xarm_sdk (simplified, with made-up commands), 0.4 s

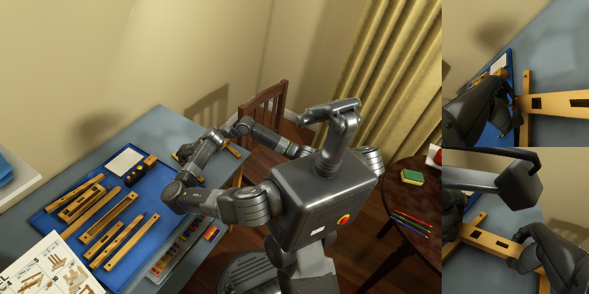R 562 81 39, -12 41 -91, 96 30 1, 30, tips 15 23 124, 24 68 125, 7 68 125, -10 42 56, -22 42 51. L 515 229 46, -8 13 -99, -68 -73 -4, 10, tips 17 -29 106, 18 -64 108, 6 -45 70, -10 -41 61, -22 -40 55. Base. Camera -372 569 1137, 61 -35 -72, -43 -90 7
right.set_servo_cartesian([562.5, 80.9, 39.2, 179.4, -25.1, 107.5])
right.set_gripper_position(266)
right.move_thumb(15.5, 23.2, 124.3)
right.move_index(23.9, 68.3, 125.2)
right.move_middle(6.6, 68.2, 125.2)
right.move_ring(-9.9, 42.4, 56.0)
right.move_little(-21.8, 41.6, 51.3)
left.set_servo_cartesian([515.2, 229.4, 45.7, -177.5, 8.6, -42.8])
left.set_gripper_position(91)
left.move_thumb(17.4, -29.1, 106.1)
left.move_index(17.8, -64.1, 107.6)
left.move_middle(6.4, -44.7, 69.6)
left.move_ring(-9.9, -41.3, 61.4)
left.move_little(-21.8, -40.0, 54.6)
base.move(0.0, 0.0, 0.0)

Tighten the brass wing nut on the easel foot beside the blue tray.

right.set_servo_cartesian([561.4, 80.6, 32.9, 179.8, -24.9, 107.2])
right.set_gripper_position(135)
right.move_thumb(16.5, 52.2, 114.4)
right.move_index(21.6, 54.7, 121.4)
right.move_middle(6.3, 55.2, 120.2)
right.move_ring(-10.7, 43.2, 56.0)
right.move_little(-21.2, 40.8, 52.1)
left.set_servo_cartesian([515.4, 229.3, 68.8, -177.5, 8.6, -42.8])
left.set_gripper_position(90)
left.move_thumb(17.3, -29.3, 106.1)
left.move_index(17.4, -63.8, 107.6)
left.move_middle(6.4, -43.6, 73.0)
left.move_ring(-9.9, -41.1, 64.8)
left.move_little(-21.4, -38.7, 59.1)
